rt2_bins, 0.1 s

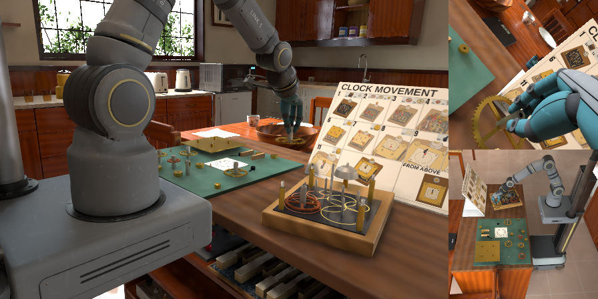R 561 40 153, 5 1 -100, 100 9 5, 4, tips 12 31 105, 21 47 106, 5 48 105. Base. Camera -147 -468 323, 66 71 -26, 74 -68 1

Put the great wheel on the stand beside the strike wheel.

0 118 110 137 129 128 119 255 128 128 128 128 128 128 128 128 128 128 128 128
